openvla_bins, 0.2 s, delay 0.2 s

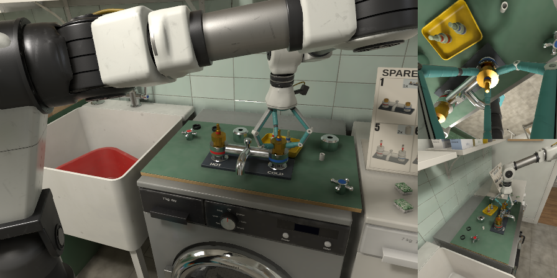R 200 37 867, 7 88 48, -2 48 -88, 38, tips 0 -25 167, 23 12 167, -22 13 167. Base. Camera 1383, -6 -88 -48

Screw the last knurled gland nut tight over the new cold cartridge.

128 128 128 134 208 172 34 128 128 128 128 128 128 128 128 128 128 128 128
